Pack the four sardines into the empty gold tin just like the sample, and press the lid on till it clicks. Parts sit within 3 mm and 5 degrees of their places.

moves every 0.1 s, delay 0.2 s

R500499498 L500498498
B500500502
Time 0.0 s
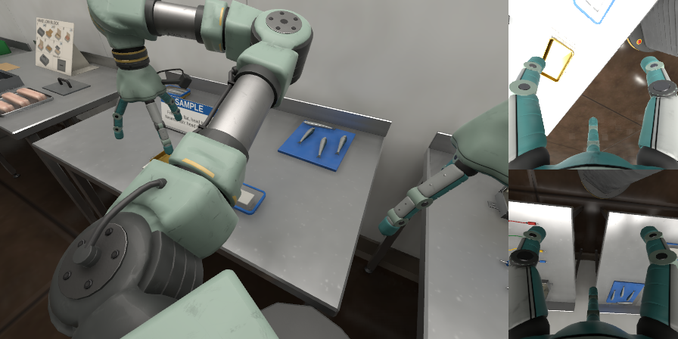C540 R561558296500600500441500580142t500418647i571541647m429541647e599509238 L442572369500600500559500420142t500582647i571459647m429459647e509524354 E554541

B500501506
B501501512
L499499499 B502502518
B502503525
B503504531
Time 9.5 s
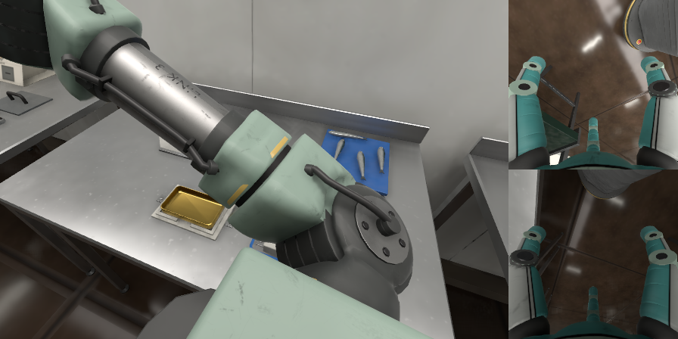C543 R415557256500600500454500411142t500418647i571541647m429541647e451508316 L402571117500600500546500589142t500582647i571459647m429459647e386523184 E438544

R510505527500499500500t500510499i491495499m509495499
R515507543t500507499i491495499m509495499
R520510554500498500500t500505500i490494500m510494500
R525511561500498500500t500505500i489494500m511494500
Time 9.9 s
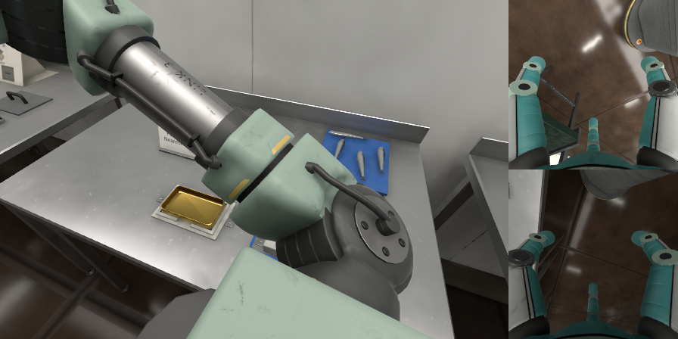C543 R417559264500600500455500411117t500433646i557533647m443533647e454509324 L402571117500600500546500589142t500582647i571459647m429459647e386523184 E438544

R529513562500498500500t500506500i489494500m511494500
R532513561500498500500t500508500i490494500m510494500
R534513560t500508500i490494500m510494500
R536513559500498500500t500509500i490494500m510494500
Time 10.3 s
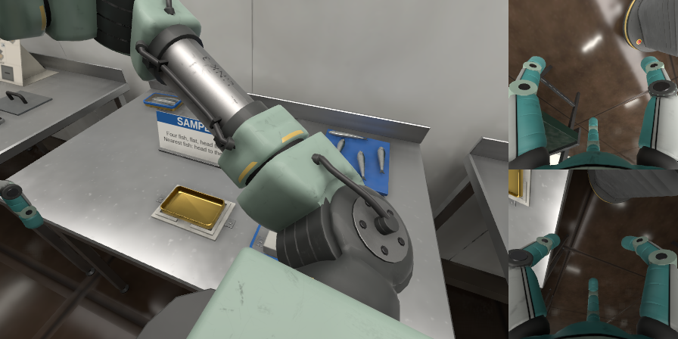C543 R424563282500600500456500410095t500439646i546527646m454527646e463512337 L402571117500600500546500589142t500582647i571459647m429459647e386523183 E438544

R537513558t500509500i490494500m510494500
R540513557501498499500t500509500i490494500m510494500
R542513555501498499500t500512500i491495500m509495500
R544514554t500512500i496497500m504497500
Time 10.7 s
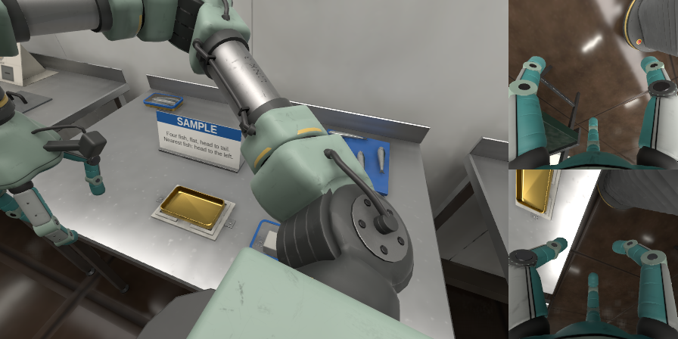C543 R436568302499600499458499409069t500451646i534520647m466520647e479517353 L402571117500600500546500589142t500582647i571459647m429459647e386523183 E438544

R545514553500498500500t500512500i496498500m504498500
R546514552500498500500t500502500i496498499m504498499
R547513550t500512496i482490493m518490493
R548514549501498500500t500503500i499499500m501499500
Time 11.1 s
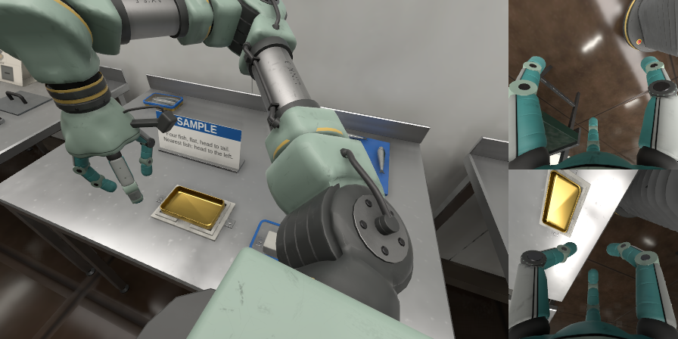C543 R450573320500600500460500408049t500465647i527515647m473515647e500523364 L402571117500600500546500589142t500582647i571459647m429459647e386523183 E438544

R549514548501498500500t500511497i490494496m511494496
R550514547t500499502i508505503m492505503
R550514546500498499500
R551514545500498499500
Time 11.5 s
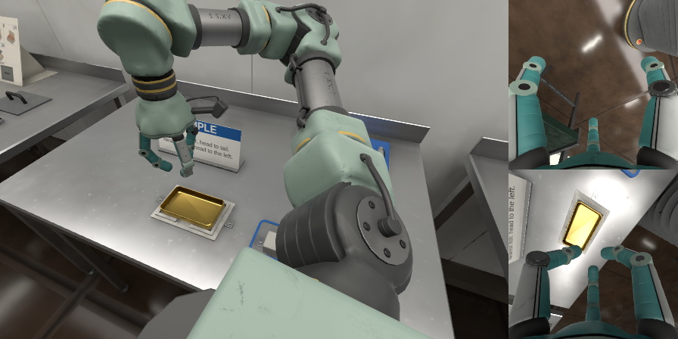C543 R465578338499600500463499407028t500474644i517510643m483510644e524531370 L402571117500600500546500589142t500582647i571459647m429459647e386523183 E438544

R552514544i504502501m496502501
R553513543501498500500
R554513542
R554513542501498500500
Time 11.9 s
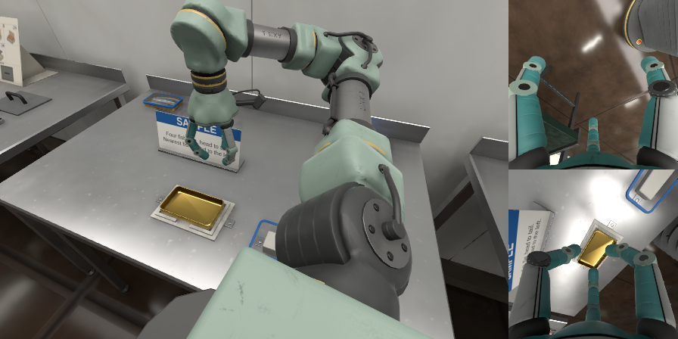C543 R482583353500600499464499407043t500470647i525515646m475515646e546541368 L402571117500600500546500589142t500582647i571459647m429459647e385524183 E438544

R555514541501498499500
R555514540
R556514539501498499500e539514476
R556513539e539504474
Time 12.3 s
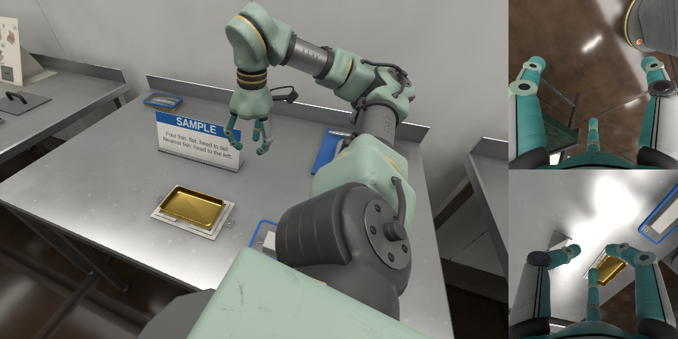C543 R500588368499600499467499406043t500470647i526515646m474515646e564554362 L402571117500600500546500589142t500582647i571459647m429459647e385524183 E438544

R557512539501498499500e535494475
R557512538e531491476
R558512538501498500500
R558513537501498500500
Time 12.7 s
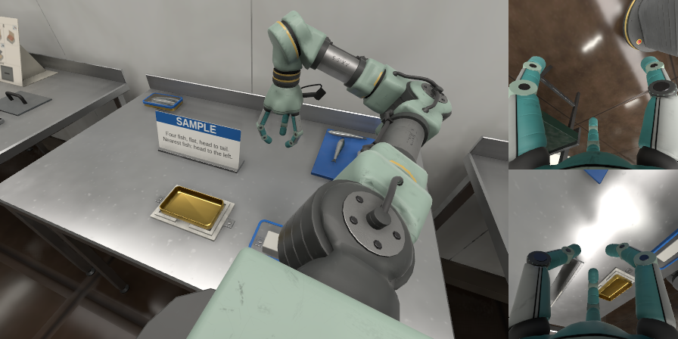C543 R519593381500600499469499405043t500470647i526515646m474515646e578558353 L402571117500600500546500589142t500582647i571459647m429459647e385524183 E438544

R558513536501498500500
R558513535e512499488
R559513535501498499500e507500493
R559513534
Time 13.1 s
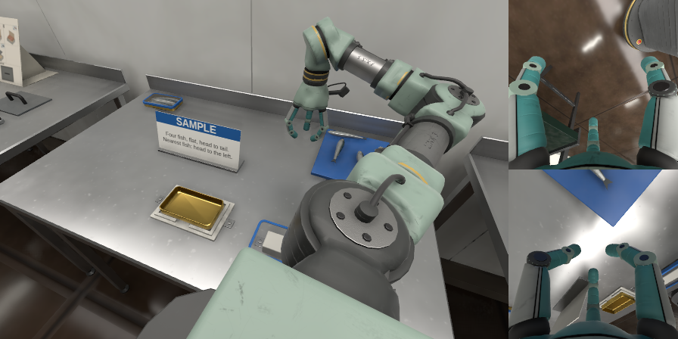C543 R539598394499600499471499404043t500470647i526515646m474515646e586556346 L402571117500600500546500589142t500582647i571459647m429459647e385524183 E438544

R560513533501498499500
R560513533501498500500
R560513532501498500500
R558514532501498500500e487500513
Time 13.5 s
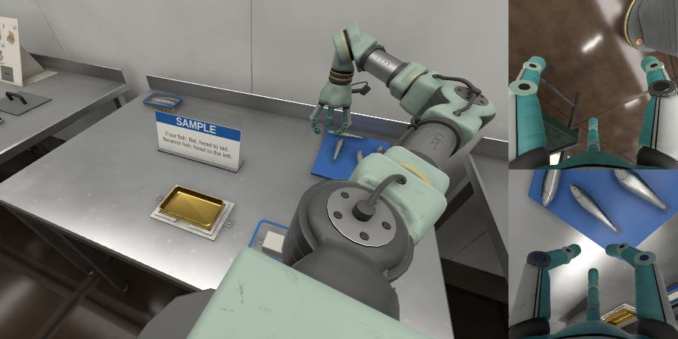C543 R559603407500600499473499404043t500470647i526515646m474515646e588555344 L402571117500600500546500589142t500582647i571459647m429459647e385524183 E438544

R556515530e482501518
R549521526501498499500e478504521
R540525521e476504522
R526521514e479506519
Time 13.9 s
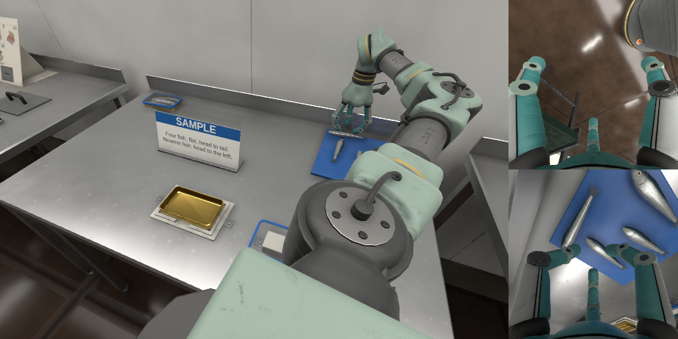C543 R578609418499600499475499403043t500470647i526515646m474515646e584554347 L402571117500600500546500589142t500582647i571459647m429459647e385524183 E438544

R515512508
hold
R503499500
hold
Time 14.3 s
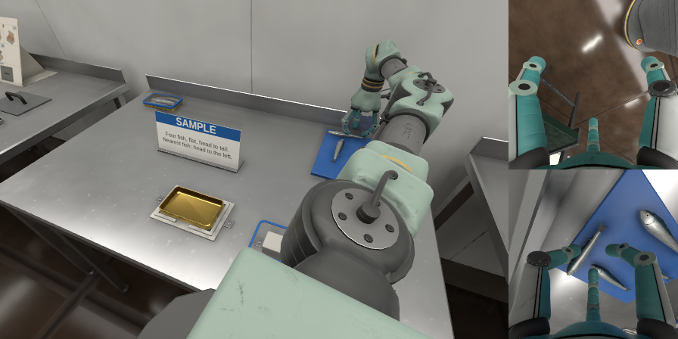C543 R588616423500600499476499403043t500470647i526515646m474515646e577556353 L402571117500600500546500589142t500582647i571459647m429459647e385524183 E438544

R500498499500500500500
hold
hold
hold
